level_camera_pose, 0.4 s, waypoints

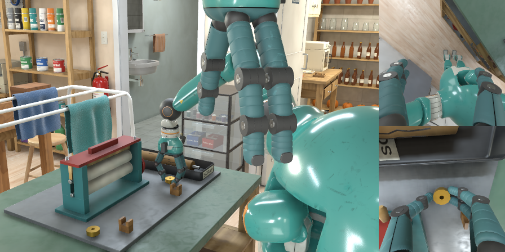R -56 524 1228, 0 100 0, 88 0 -48, 28, tips 0 -24 145, 12 20 147, -12 21 147. L 40 91 349, 0 100 0, -27 0 96, 126, tips 0 75 145, 12 -74 147, -12 -74 147. Base. Camera 1416, 0 27 96, 100 -1 0
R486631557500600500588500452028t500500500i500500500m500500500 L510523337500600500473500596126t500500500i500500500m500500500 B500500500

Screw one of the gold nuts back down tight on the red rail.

R486629557500600500588500452008t500534483i500474488m500473489
